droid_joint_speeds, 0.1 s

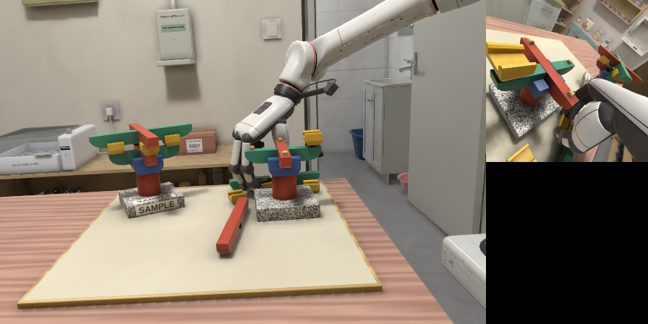R joints 28 4 110 24 57 -89, 574 -138 37, 0 1 -100, 91 41 0, 28, tips 21 42 176, 34 91 178, 9 91 178, -14 57 90, -30 56 81. Torso joints 383. Base. Camera 611 768 324, 1 -97 -25, -100 1 -6

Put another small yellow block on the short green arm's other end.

[0.00, -0.12, -0.28, -0.32, 0.37, 0.21, 0.90, 0.000, 0.000, 0.000, 0.000, 0.000, 0.000, 0.000, 0.000, 0.000, 0.000, 0.001, -0.010, 0.000, 0.000, 0.000, 0.001, 0.000, 0.000, 0.00]
